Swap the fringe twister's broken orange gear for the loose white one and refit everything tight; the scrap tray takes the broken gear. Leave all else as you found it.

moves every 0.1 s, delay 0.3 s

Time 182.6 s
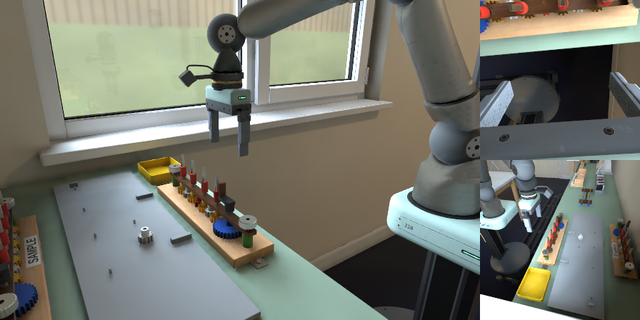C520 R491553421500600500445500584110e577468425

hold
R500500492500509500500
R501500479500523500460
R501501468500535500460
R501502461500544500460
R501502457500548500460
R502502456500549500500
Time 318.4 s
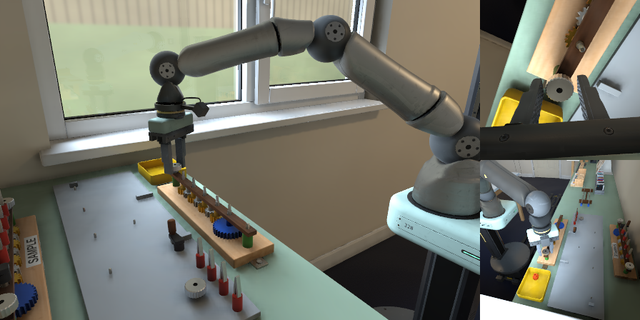C520 R459571433500600500456500410038e547496443

R500500500500504500500
R500500500500523500500
R500500500500544500500
R500500500500553500500
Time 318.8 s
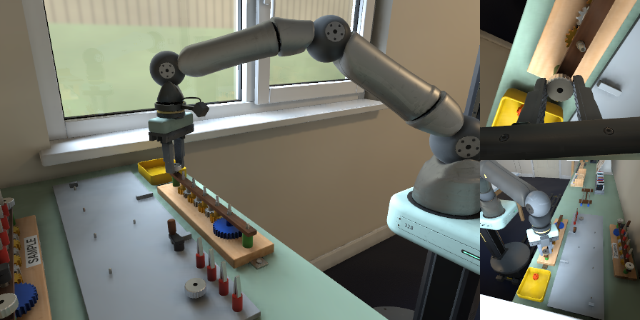C520 R459571433500600500456500410029e547496443

R500500500500554500500
R500500500501554500500
R500500500501554500500
R500500500500555500500
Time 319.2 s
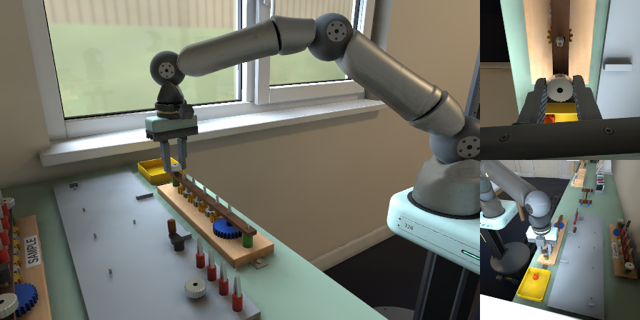C520 R459571433500600500410500456029e547495439

R500500500500555500500
R500501500501555500500
R500501500501554500500
R500501500500554500500
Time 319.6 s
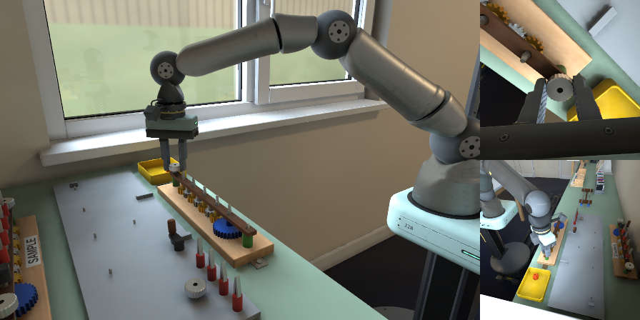C520 R459571433500600500407500537029e547494434

R500501500500555500500
R500501500500555499500
R500501500500554499500
R500501500501554500500
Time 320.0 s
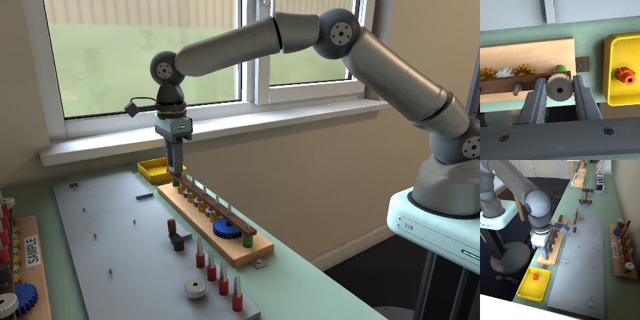C520 R459571433500600500465500594029e547494429

R500501500501555500500
R500501500500555500500
R500501500500554500500
R500501500500554499500
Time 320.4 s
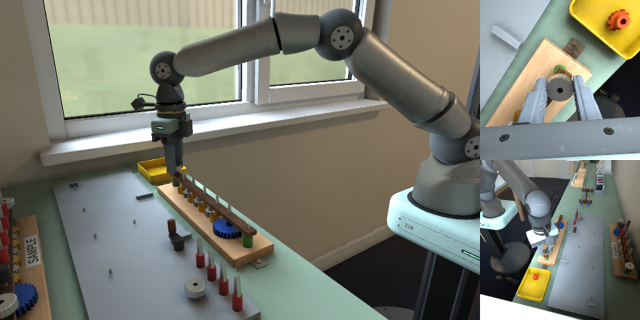C520 R459571433500600500546500589029e547495425

R500501500500554499500
R500501500501554499500
R500501500501555499500
R500501500500555499500
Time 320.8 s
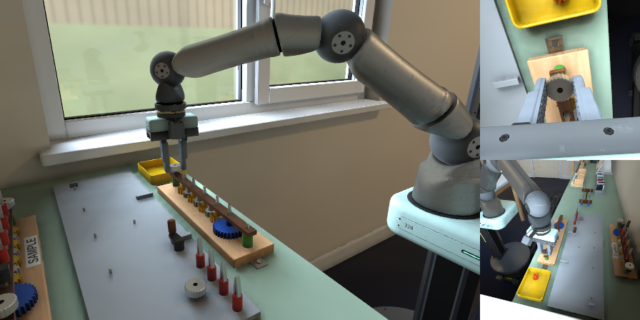C520 R459571433500600499597500526029e547496420

R500501500500554500500
R500501500500554500500
R500501500500551499510
R500501500500532499500
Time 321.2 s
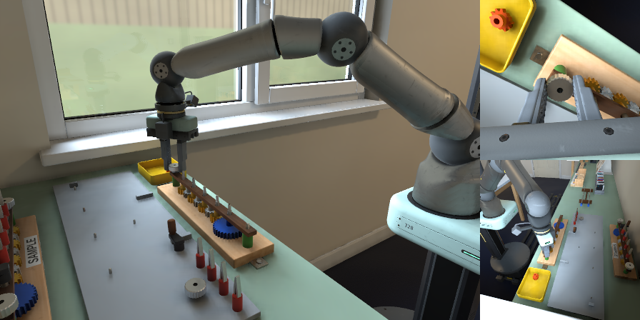C520 R459571433500600499584500446029e546497415

R500500500500507500500
R500499500500478500500
R500500500500456500500
R500500501500447500500
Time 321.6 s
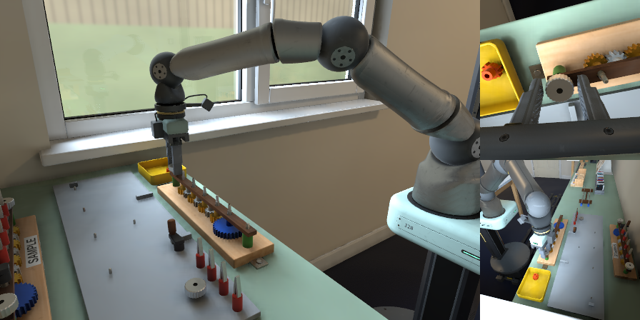C520 R459571433501600499540499408039e546499413

R500499500500445500500
R500500500499445500500
R500500500499446500500
R500500500500446500500
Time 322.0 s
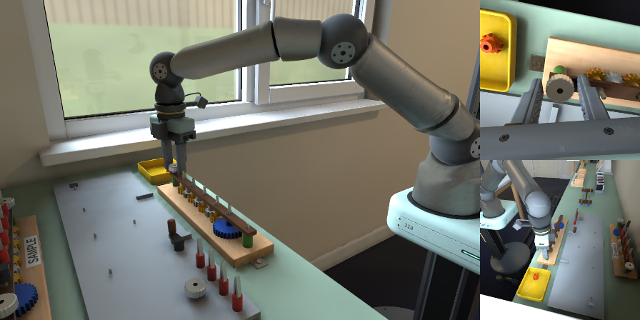C520 R459571433501600500587499451039e546497417

R500500499500446500500
R500500500500446500500
R500500501500445500500
R500500500499445500500
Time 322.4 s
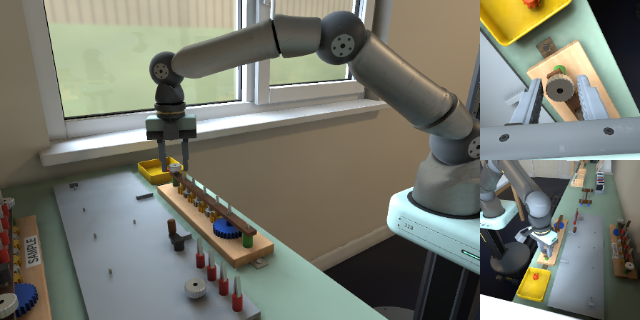C520 R459571433501600500595499532039e547496422

R500500500499446500500
R500500500500446500500
R500500500500445500500
R500500501500446500500
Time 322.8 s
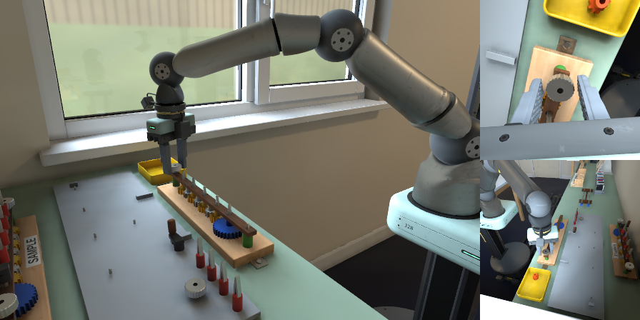C520 R459571433501600500540500592039e547495426

R500500500500446500500
R500500499500445500500
R500500500500445500500
R500500500500446500500
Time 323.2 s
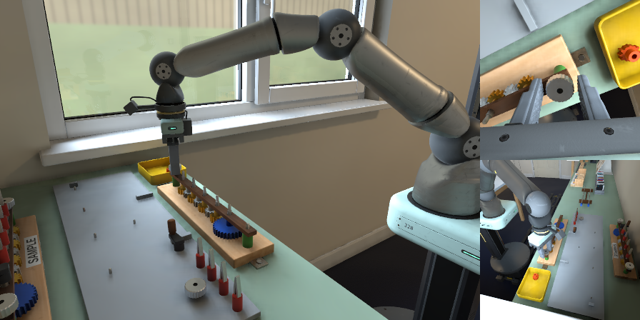C520 R459571433500600500459500591039e547494431

R500500500499446500500
R500501500499446500500
R500500500500446500500
R500500500500445500500
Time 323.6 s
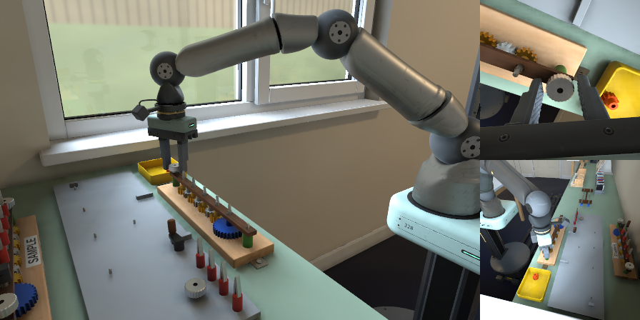C520 R459571433500600500405500531039e547494436

R500500500500445500500
R500500500500446500500
R500500500500450500500
R500500500499468500500
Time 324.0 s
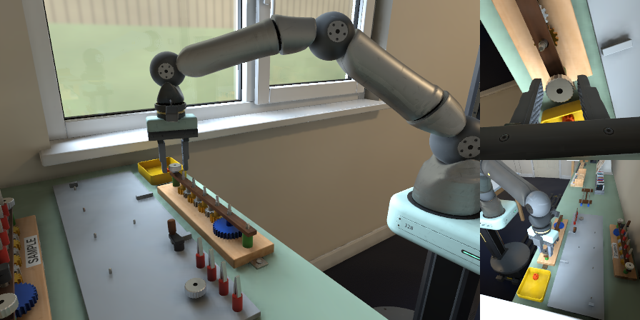C520 R459571433500600500414500450039e547495441

hold
hold
hold
R500500501500500500461
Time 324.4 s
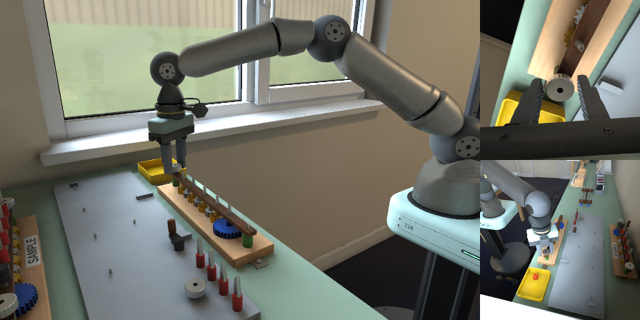C520 R459571433500600500456500410039e547496444

hold
R500500500
hold
R500500500500513500500
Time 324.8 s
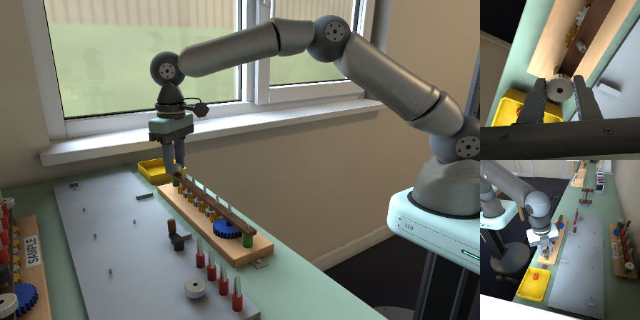C520 R459571433500600500457500410029e547496444

R500500500500535500500
R500500500501550500500
R500500500501554499500
R500500500500554499500
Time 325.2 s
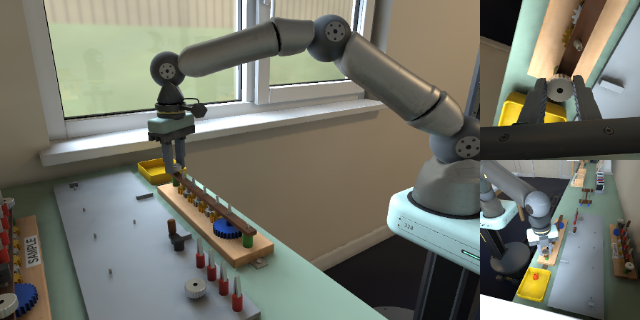C520 R459571433500600499436500424029e547496442

R500500500500554499500
R500500500501554499500
R500500500501555499500
R500500500500555499500
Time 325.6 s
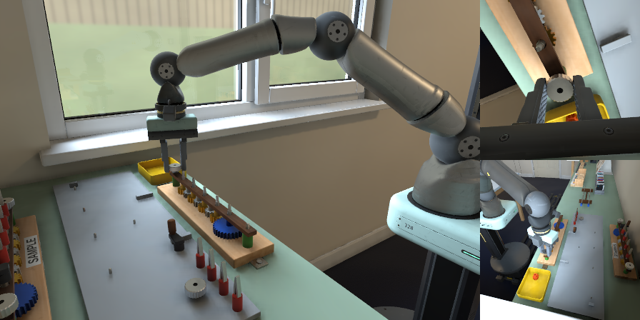C520 R459571433500600499400500496029e547495437

R500501500500554499500
R500501500500554499500
R500501500500555499500
R500501500499555499500
